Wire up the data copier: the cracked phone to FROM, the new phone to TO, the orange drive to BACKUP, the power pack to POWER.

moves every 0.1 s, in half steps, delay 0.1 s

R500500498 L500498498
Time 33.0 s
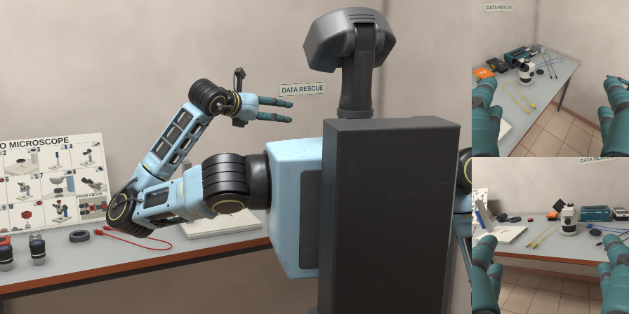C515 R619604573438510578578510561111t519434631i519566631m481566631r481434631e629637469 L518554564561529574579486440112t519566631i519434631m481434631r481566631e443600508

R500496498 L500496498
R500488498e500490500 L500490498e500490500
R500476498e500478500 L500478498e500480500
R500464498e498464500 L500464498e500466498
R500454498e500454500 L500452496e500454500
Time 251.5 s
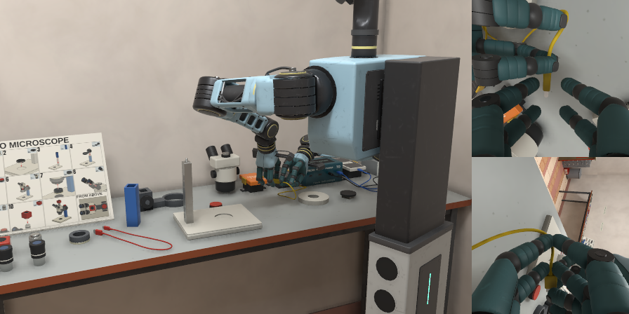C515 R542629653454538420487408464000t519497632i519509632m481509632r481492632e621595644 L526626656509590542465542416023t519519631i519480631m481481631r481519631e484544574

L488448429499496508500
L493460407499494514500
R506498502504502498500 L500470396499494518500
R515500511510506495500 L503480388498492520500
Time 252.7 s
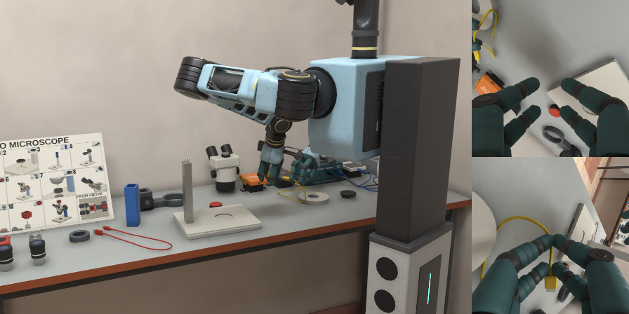C515 R553631666448566446463426445000t519497632i519509632m481509632r481492632e640592643 L525615627491591542464536414022t519519631i519480631m481481631r481519631e475532563

R544500546530526476500
R544502546528526474500
R544502546528526474500
R544504546526526472500
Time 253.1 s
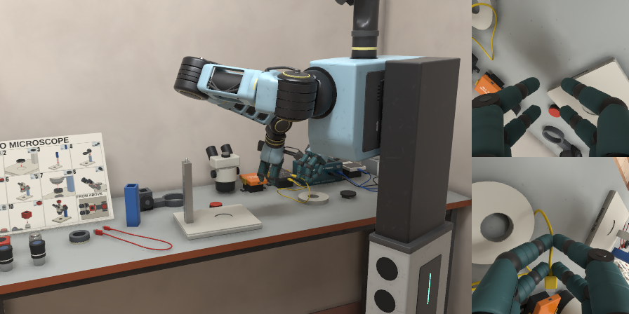C515 R562632675453582469442444440000t519497632i519509632m481509632r481492632e647589643 L525615627491591541464536414022t519519631i519480631m481481631r481519631e475532563

R542502546526526472500
R543504544525526470500t500508496i500487494m500490495r500510495
R542502546523526470500t500509496i500486494m500488495r500512495
R542504546523528468500t500510495i500484493m500487494r500513494
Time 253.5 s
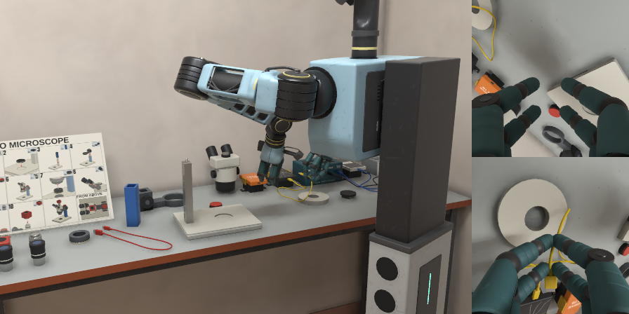C515 R568633682462591485428461443000t519497632i519509632m481508631r481492632e651585645 L525615627491591541464536414022t519519631i519480631m481481631r481519631e475532563

R542502546521528468500t500511494i500483492m500486493r500515493
R540504545521528466500t500512494i500482491m500484492r500516492
R536510545519526465500i500481491r500517492
R531524543517526465500t500512494
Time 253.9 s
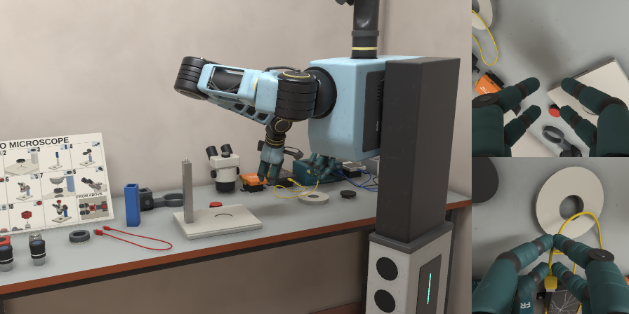C515 R575634691478598500414481452000t519498632i519508632m481508631r481492632e650583648 L525615627491591541464536414022t519519631i519480631m481481631r481519631e475532563

R519534536514522471500
R506542525510516479500
R499536514
R498524506
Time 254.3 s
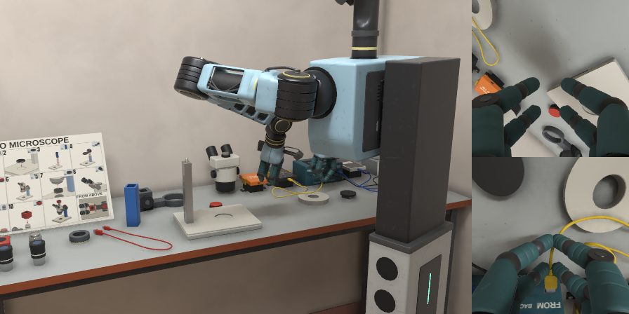C515 R579640697495599509408499462000t519498632i519508632m481508631r481492631e645584650 L525615627491591541464536414022t519519631i519480631m481481631r481519631e475532563

hold
hold
hold
hold
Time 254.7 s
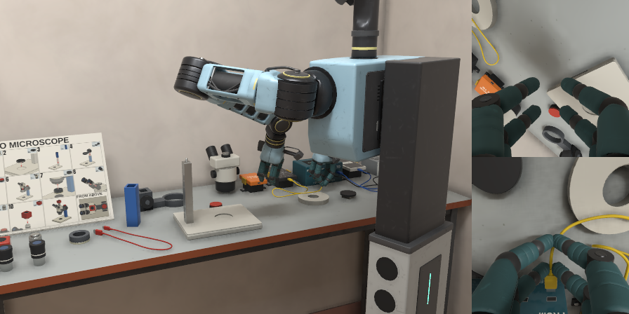C515 R579642698496599510408500462000t519498632i519508632m481508631r481492631e645585649 L525615627491591541464536414022t519519631i519480631m481481631r481519631e475532563

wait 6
R498498504498500498500
R493496507
R491496513496502498500
R491498513
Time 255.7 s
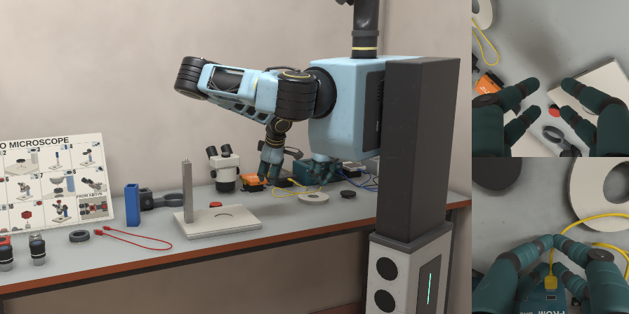C515 R578642699497600509407500462000t519498632i519508632m481508631r481492631e643585650 L525615627491591541464536414022t519519631i519480631m481481631r481519631e475532563

R495498510498502498500
R498498504
hold
hold
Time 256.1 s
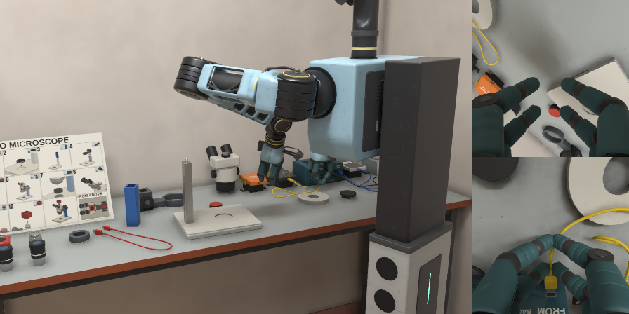C515 R577642700498600508407501463000t519498632i519508632m481508631r481492631e641585651 L525615627491591541464536414022t519519631i519480631m481481631r481519631e475532563

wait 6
R500496500498498500500
R498496504
R498496506496498498500
R495498508
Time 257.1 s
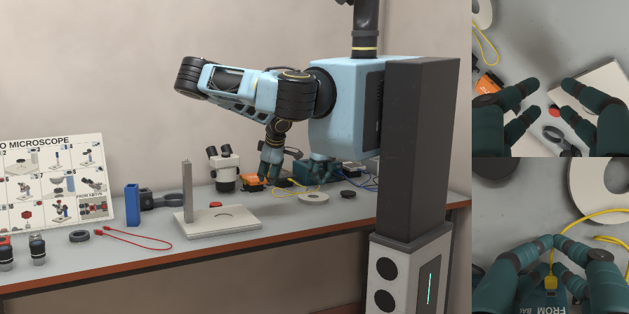C515 R577642701498600506407500462000t519498632i519508632m481508631r481492631e640585652 L525615627491591541464536414022t519519631i519480631m481481631r481519631e475532563

R495498508
R496500506
R495500508
R495500508
